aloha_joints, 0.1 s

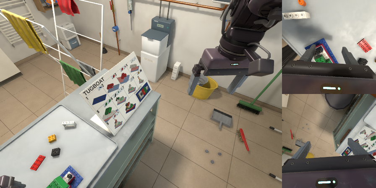R joints -14 141 40 121 -72 49 155, 390 -218 423, 0 0 -100, 0 100 0, 110. L joints 35 117 -86 131 -39 -10 31, 180 439 87, 0 0 -100, 94 35 -1, 78. Torso joints 854. Base. Camera 136 -4 702, 66 -3 -75, -4 -100 0
[0.618, 2.040, -1.507, 2.281, -0.686, -0.167, 0.536, 0.71, -0.243, 2.465, 0.706, 2.105, -1.251, 0.861, 2.697, 1.00, 0.854, 0.000, 0.000, 0.000]

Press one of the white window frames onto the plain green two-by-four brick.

[0.616, 2.054, -1.522, 2.285, -0.665, -0.165, 0.521, 0.71, -0.230, 2.458, 0.715, 2.124, -1.256, 0.865, 2.709, 1.00, 0.854, -0.019, 0.006, 0.066]
